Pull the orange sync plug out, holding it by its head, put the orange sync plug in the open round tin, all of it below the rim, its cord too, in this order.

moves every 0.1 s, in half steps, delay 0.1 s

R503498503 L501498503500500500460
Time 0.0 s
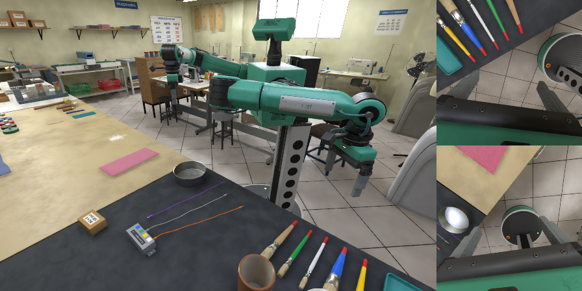C528 R447574509500600501487499599110e466532599 L588595373499600500487500599110e506539414

L500492504503502497460
L496482509507502494460
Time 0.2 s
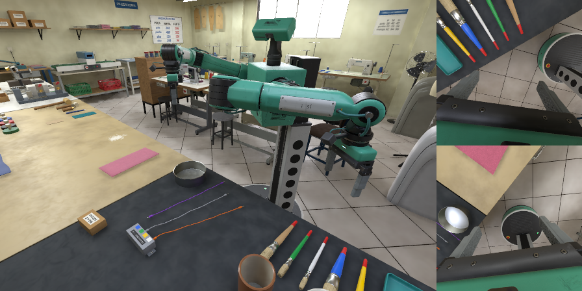C528 R447574509500600501487499599110e466532599 L588595373500600501488499599089e506540415

R501498503 L491466518514506486467
L483450526524510477500
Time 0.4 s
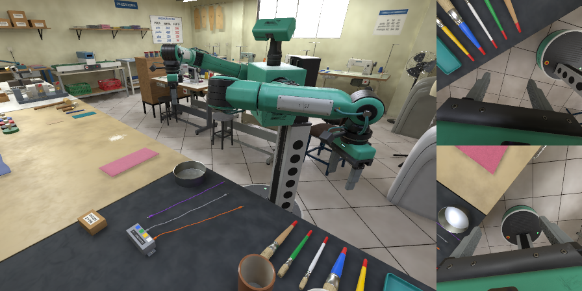C528 R447574509500600501487499599110e466532599 L587592375505600505489495599056e504541417

L475428535536514465500
L470408542544516455500
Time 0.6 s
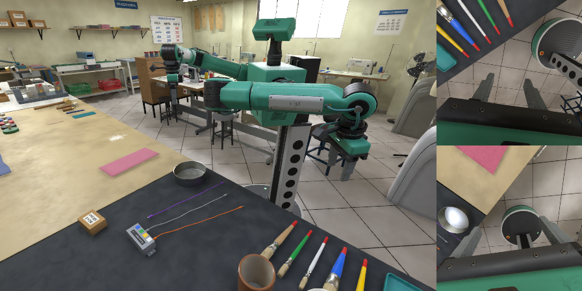C528 R447574509500600501487499599110e466532599 L584585378518597517493484599056e500544421

L464396546550516451500
L462390547553514448500
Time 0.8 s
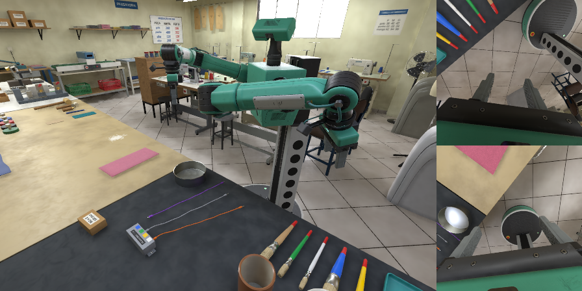C528 R447574509500600501487499599110e466532599 L581577382532591528495473596056e497547423

L461390545554510446500
L455386542555510444500
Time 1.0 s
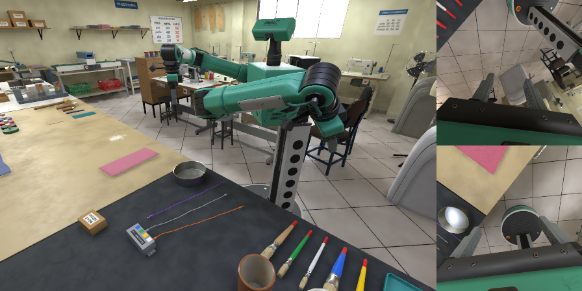C528 R447574509500600501487499599110e466532599 L577565387550576542492456590056e493552428

L449386542557506445500
L441386541557500445500
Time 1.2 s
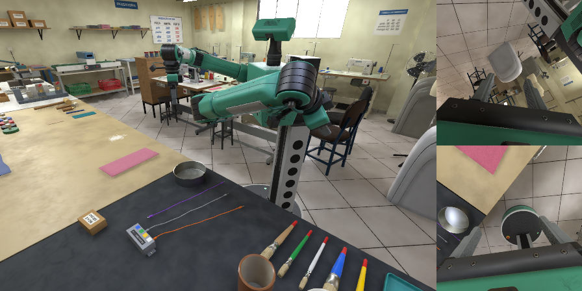C528 R447574509500600501487499599110e466532599 L570550392568548555482439577056e489560434

L432388535555492449500e488540525
L425394532554482453500e494532515
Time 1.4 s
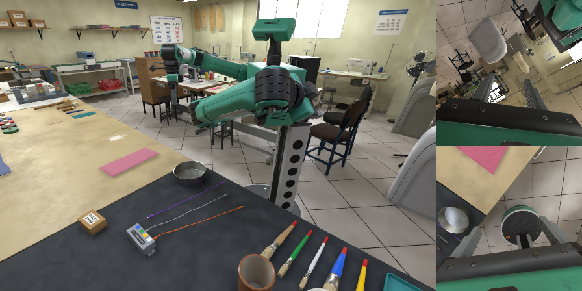C528 R447574509500600501487499599110e466532599 L565541395574529561471432567056e488563436

L415404530549470459500e500530504
L405416528542460465500e508534490
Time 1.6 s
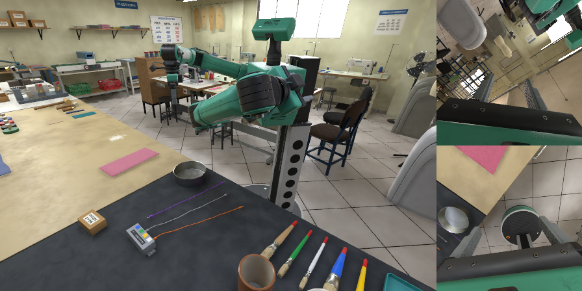C528 R447574509500600501487499599110e466531599 L553528399569499572450427546056e488568438

L411438523529456471500e535586456
L429466515513458477500e574636418
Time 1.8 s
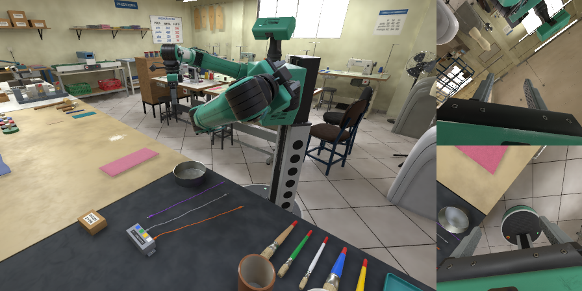C528 R447574509500600501487499599110e466531599 L543521402557483581436429530056e490575435

L442484509503460482500e602636403
L442494509497460486500e629618399
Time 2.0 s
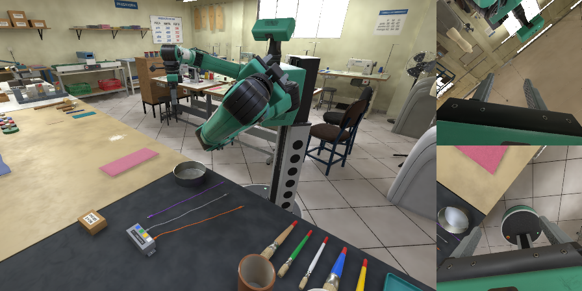C528 R447574509500600501487499599110e466532599 L536520402543478588428433519056e501590424

L433506512493460491500e655600394
L426516511489462491500e655568403
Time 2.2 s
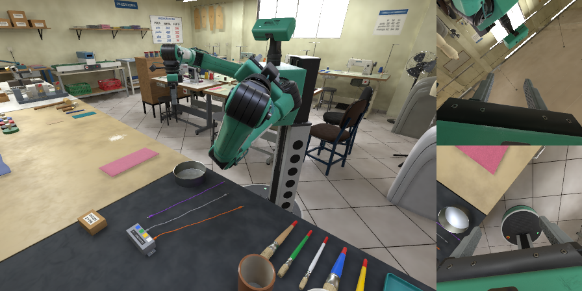C528 R447574509500600501487499599110e466531599 L529520403529479593423437510056e516601413

L418530506483462495500e668532404
L411546501475460498500e670500409
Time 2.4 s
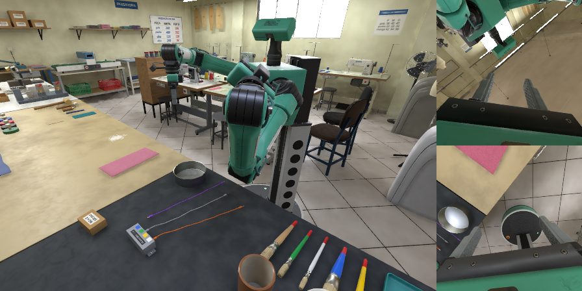C528 R447574509500600501487499599110e466532600 L523522404520482596421439505056e524604408

L408562493468460500500e654470422
L406578488460462503500e635440432
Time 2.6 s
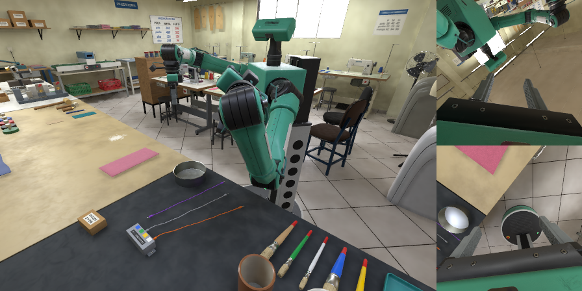C528 R447574509500600501487499599110e466532599 L510530403502494600421439498056e549602395

L406594482451468504500e606426446
L414604474445474504500e572422460
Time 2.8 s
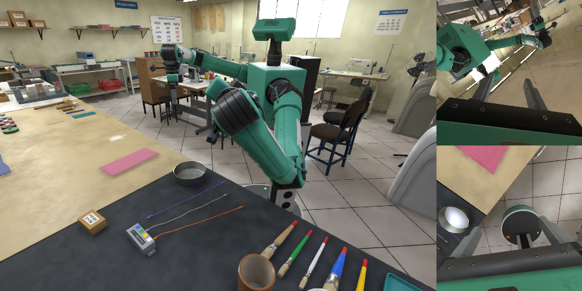C528 R447574509500600501487499599110e466532600 L500541401491511599422438500056e561595389

L420610468442480505500e553422470
L425616461442486505500e540418475
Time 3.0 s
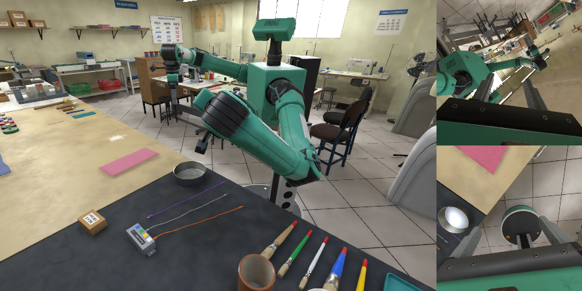C528 R447574509500600501487499599110e466532600 L490553398483531594422438507056e567587385

L432618455443490503500e516430483
L437620449439494501500e490452492
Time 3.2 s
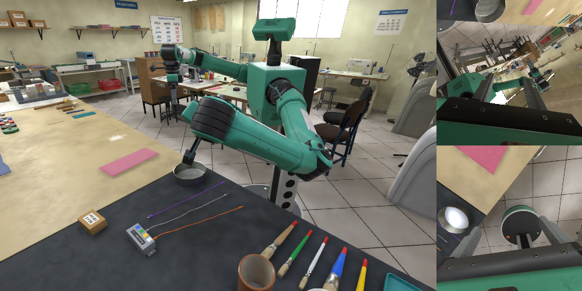C528 R447574509500600501487499599110e466532599 L482566393480549585422439517056e569579383

L439618448440498500500e466480499
L439616443439504495500e448496507
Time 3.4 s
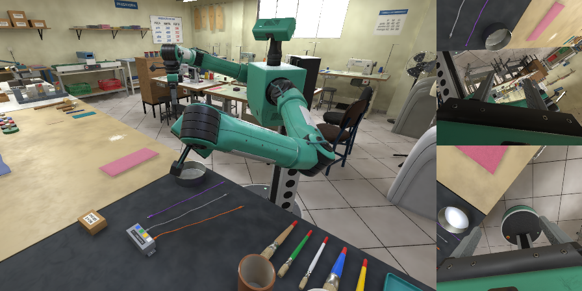C528 R447574509500600501487499599110e466532599 L477576389480562576422443526056e568577383

L439614443440508493500e433508512
L441610442441508491500
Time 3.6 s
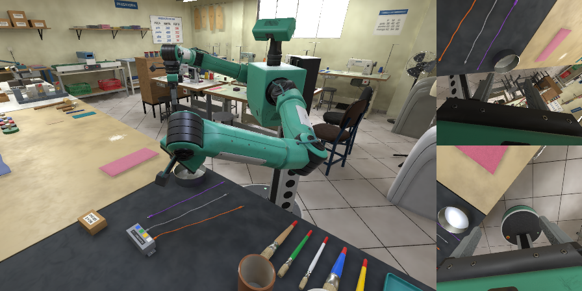C528 R447574509500600501487499599110e466532599 L469592381484581557422455543056e559577384

L445604443444510490500
L450592448447510492500
